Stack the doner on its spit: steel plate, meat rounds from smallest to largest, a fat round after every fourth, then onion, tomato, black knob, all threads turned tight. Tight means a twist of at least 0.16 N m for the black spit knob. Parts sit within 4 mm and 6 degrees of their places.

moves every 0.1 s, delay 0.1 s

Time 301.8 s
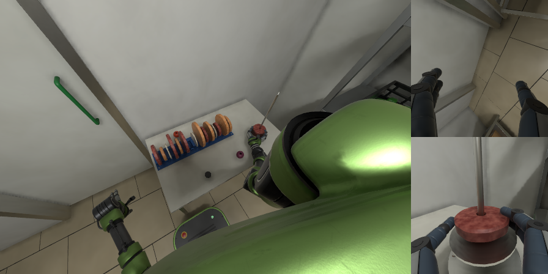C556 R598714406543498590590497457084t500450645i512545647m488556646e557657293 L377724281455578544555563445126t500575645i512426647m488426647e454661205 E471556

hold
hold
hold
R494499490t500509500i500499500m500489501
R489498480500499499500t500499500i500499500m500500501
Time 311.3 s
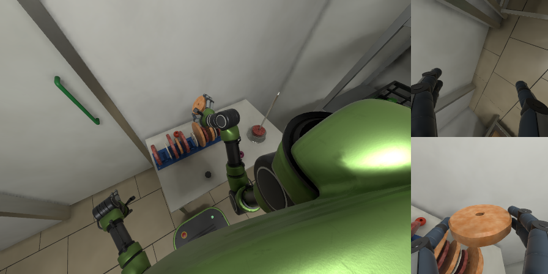C556 R496628384469521593563431536098t500443645i512558646m488558647e540661276 L378724281455578544555563445126t500575645i512426647m488426647e454661205 E471556

R564478519502514513500
R565480517502514513500
R566482516502514513500
R567483514502514513500
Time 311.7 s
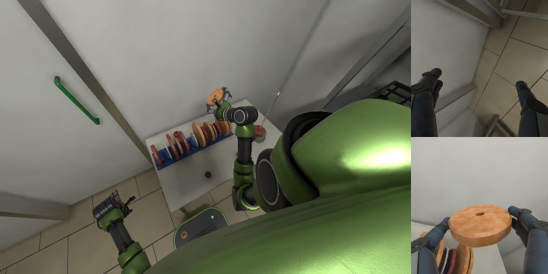C556 R517622391481515597577441524098t500443645i512558646m488558647e542661278 L378724281455578544555563445126t500575645i512426647m488426647e454661205 E471556

R567485513502513512500
R567486511503513512500
R568488510503513512500
R568489508503513513500
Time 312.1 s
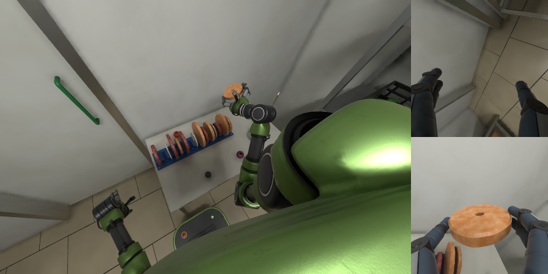C556 R539617396493512599587453511098t500443645i512558646m488558647e545661280 L378724281455578544555563445126t500575645i512426647m488426647e454661205 E471556

R569490507503512513500
R569491507504512513500
R570494506505512513500
R570496507505513514500
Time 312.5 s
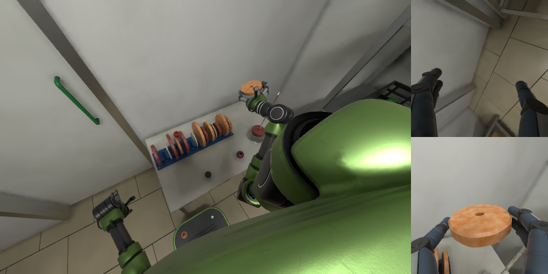C556 R562614399505508600594467498098t500443645i512558646m488558647e549660283 L378724281455578544555563445126t500575645i512426647m488426647e454661205 E471556

R569499508506514515500
R567503510507514515500
R563509512508515515500
R557515515508515515500
